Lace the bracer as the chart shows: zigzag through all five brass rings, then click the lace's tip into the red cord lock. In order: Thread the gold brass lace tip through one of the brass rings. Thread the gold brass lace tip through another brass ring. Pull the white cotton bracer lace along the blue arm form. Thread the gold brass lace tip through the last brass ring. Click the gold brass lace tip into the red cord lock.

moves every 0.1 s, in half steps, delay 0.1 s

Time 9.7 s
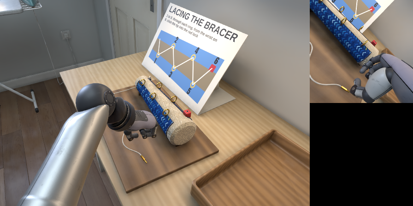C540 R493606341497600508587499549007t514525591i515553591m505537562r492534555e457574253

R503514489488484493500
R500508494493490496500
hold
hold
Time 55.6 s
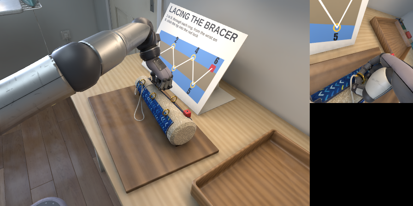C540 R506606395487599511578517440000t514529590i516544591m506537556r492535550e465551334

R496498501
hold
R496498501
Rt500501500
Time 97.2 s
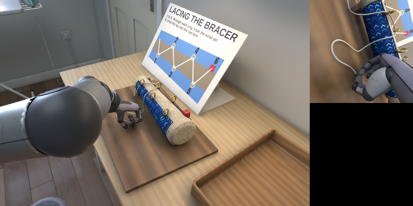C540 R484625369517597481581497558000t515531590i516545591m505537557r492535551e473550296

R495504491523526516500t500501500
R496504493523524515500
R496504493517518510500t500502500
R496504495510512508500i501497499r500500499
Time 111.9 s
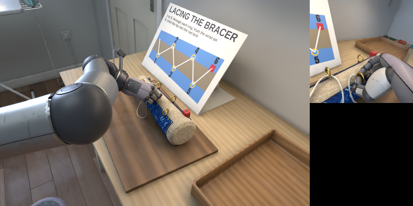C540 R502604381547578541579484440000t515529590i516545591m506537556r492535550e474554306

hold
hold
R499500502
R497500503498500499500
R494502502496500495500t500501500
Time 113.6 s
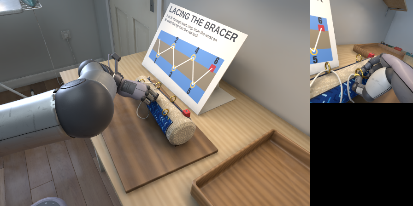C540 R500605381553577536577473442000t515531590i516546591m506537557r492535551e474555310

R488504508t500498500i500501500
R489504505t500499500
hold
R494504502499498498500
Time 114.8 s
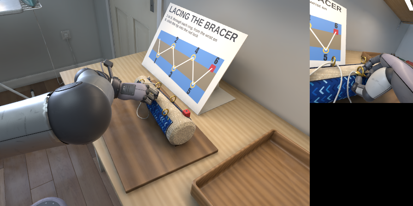C540 R499605381550576540586462465001t515530589i515551592m506537557r492535551e474553305

R495504495488468493500i501492497
R495504495488470493500
R495504497488470493500i502491496
R495504497487468491500
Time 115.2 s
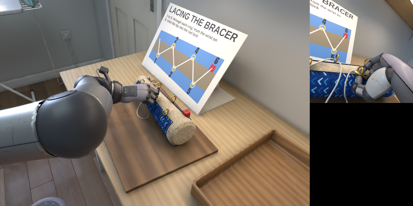C540 R499605380546577544588456484001t515530589i515550592m506537557r492535551e474552298

R493502498487468491500
R493504496488470493500i501491496
R493504498493480496500
hold
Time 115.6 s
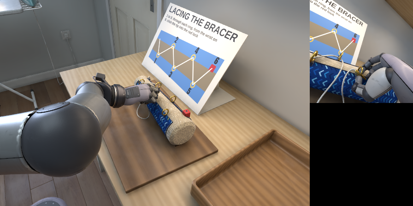C540 R499605380542578546587451504000t515530589i516549592m506537557r492535551e473552291

R492502500498496499500
Ri502491495
Ri502490495
R492504502500498500500
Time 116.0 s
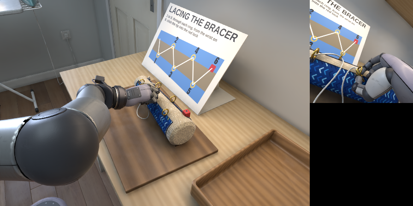C540 R499606379541579546586450509000t515530589i515549592m506537557r492535551e473552290

hold
hold
hold
Rt500502501i501494497m499500505r500499505
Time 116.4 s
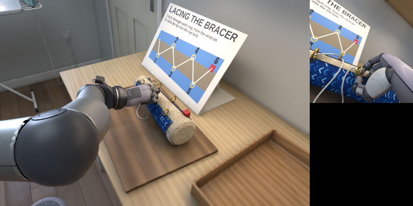C540 R499606379541578547586450509000t515530589i515549592m506537557r492535551e473552290

Rt500504501i500498499
R492502502i500499500
Rt500504500i500499500m500500502
R496502501t500504500i500499499
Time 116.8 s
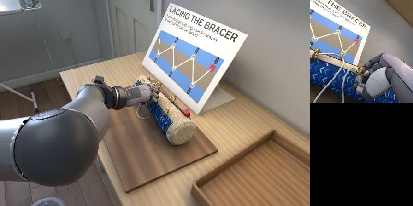C540 R498606379541578547586450509000t515533590i515551592m505536561r492534555e473552290

Rt500500499i500496498
Rt501501498i501495497m500500498r500500498
Rm500500497
Ri501495498r500500497
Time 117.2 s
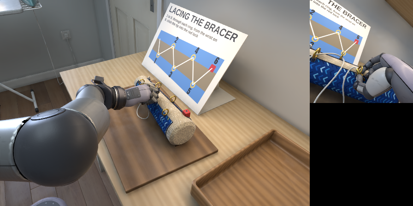C540 R498606379541578547586450509000t514534590i515552592m505536562r492534555e473552289

Rm500500497
Rm500500497r500500498
Rr500500498
Rm500500498
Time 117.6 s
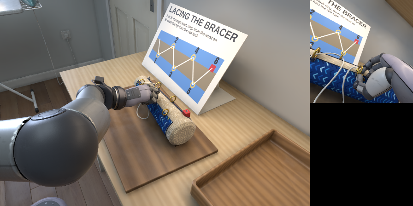C540 R498606379541578547586450509000t515535589i515551592m505536558r492534552e473552289

Rm500501499r500501498
Rm500501499
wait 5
Rt500501500
Rt500501500
Rt500501500
hold
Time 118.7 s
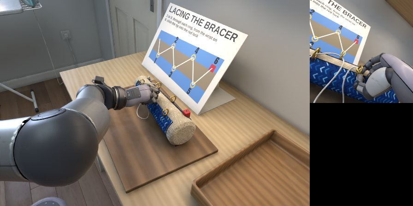C540 R498606379541578547586450509000t515534589i515551592m505537556r492535550e473552289

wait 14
Rt500501500
hold
hold
hold
hold
hold
hold
hold
hold
hold
hold
hold
hold
hold
R498500501
hold
Re501508496
R499498502
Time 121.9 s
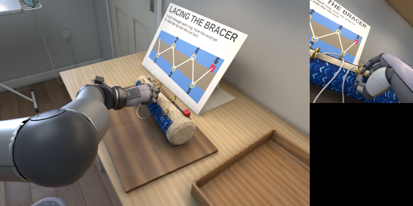C540 R499606379541578547586450509000t515534590i515551591m505537556r492535550e473552289

R501498502
hold
R501498502
hold
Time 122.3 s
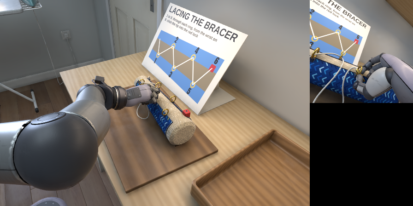C540 R499606379540579547586450510000t514534590i515550591m505537556r492535550e473553289

hold
R500500500t501502499
R499500498m500500499r499501499
R501500498
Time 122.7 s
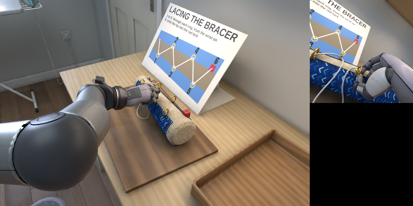C540 R499606379540579547586450510000t514534590i515550591m505537556r492535550e473553289

R501498498t501503498
R503496495m500500499r500500499
R505496495t500502499i500499500
R505494496m500500501r500499501
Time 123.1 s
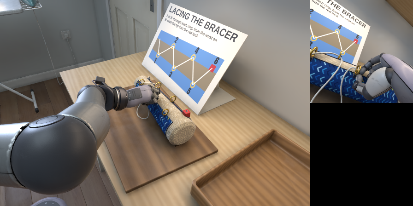C540 R499605378540579547586450510000t515534590i516548591m505537554r491536548e472553288

R505492496m500500502
R505490496r500499502
R507488494
R508486492m500500501
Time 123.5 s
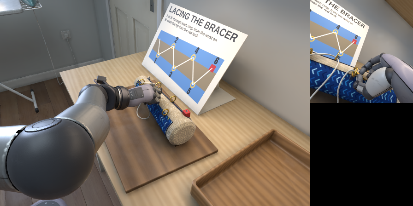C540 R501604378540579547586450510000t515534590i515549591m505537556r491534550e472553286

R508484492
R510484491
R510484491
R511482487
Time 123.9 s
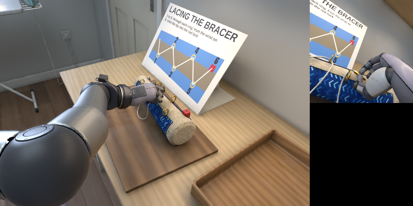C540 R503602376540579547586450509000t515534590i515549591m505537557r491534550e471553283

R510484483
R509486479
R509486479i500499500
R506490484
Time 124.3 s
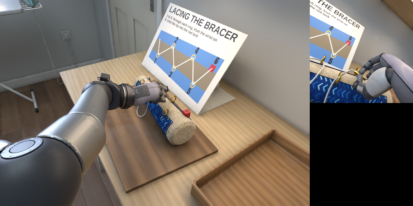C540 R505599373540579547586450510000t515534590i515549591m505537557r491534550e470553279

hold
hold
hold
R499494498494500502500
R498486494487500504500
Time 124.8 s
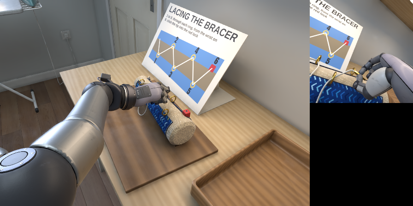C540 R506598371540579547586450510000t515534590i515549591m505537557r491534550e469554276

R499474490476500504500
R498466486469500507500
R499458480463500508500
R496454472461500509500
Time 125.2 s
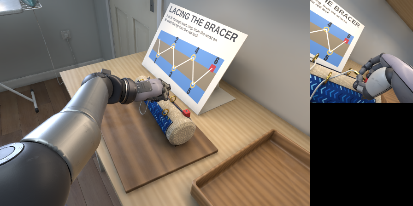C540 R506595369538585537587454515000t515534590i515549591m505537557r491534550e468550276

R492450455461500509500
R486446435465500508500
R480448412474500505500e475538426
R472452398e475588409
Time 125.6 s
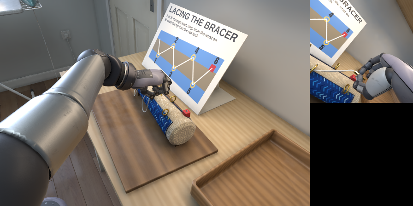C540 R505587361534593516589463525000t515534590i515549591m505537557r491534550e464546272

R467458389t500502499e473628408
R468460384498500501500
R470460382i500498500r500501500
R468466391499500502500t501503499i501497499m500500499r500501499e453606451
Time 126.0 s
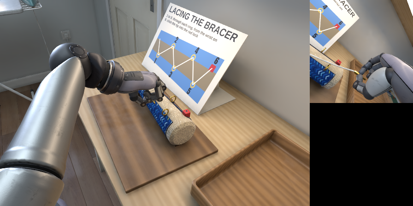C540 R500579341533594511590465528000t515535590i515549591m505537557r491534550e460565256

R463500440496500509500m500500498e470556473
R462540496493502519500r500500498
R462568550490502525500t500504498
R465582576491502527500t500502499i500498499
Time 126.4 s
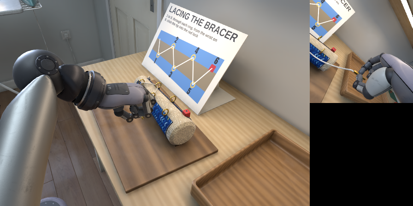C540 R494578328528596509591470529000t515535590i516548592m505537555r491535549e454577250

R468586586491500527500r500500501
R468586586491500527500t501503498i500497498
R471586585492500525500
R479588582496500522500r500500499
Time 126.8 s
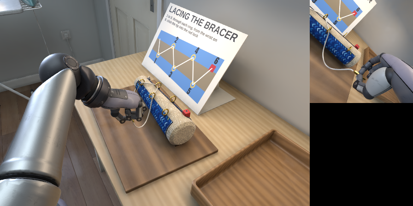C540 R487593342511599503595488530000t515535590i516548592m505537555r491535549e461563259

R490588577498500515500
R499588571498500509500
R507586564
R512582553
